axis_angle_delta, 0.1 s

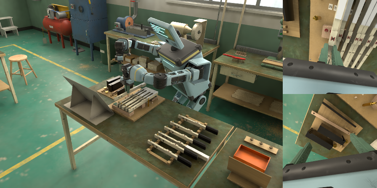R 490 -288 223, 0 0 -100, 35 94 0, 110. L 538 -21 124, 0 0 -100, -38 92 0, 12. Base. Camera 1156 1461 1032, -39 -77 -50, -90 44 1

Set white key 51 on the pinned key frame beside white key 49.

right position: 0.0 0.0 0.0; rotation: 0.47 -0.88 -0.01 0.1
left position: 0.1 0.1 -0.5; rotation: 0.00 0.00 1.00 1.5; gripper: 0.0
